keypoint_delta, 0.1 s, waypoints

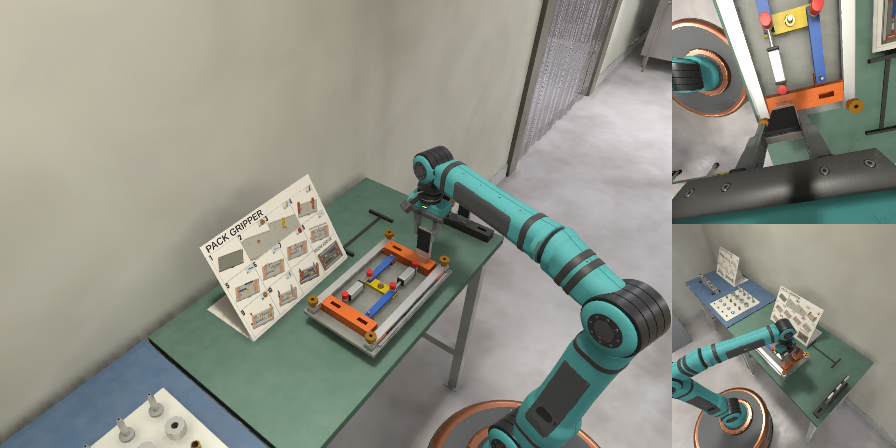R 232 933 1097, 0 100 0, -77 0 64, 44. Base. Camera 1130, -1 63 77, 100 2 0

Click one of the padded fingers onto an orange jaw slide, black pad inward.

R500526500489500508511500492 B499500500
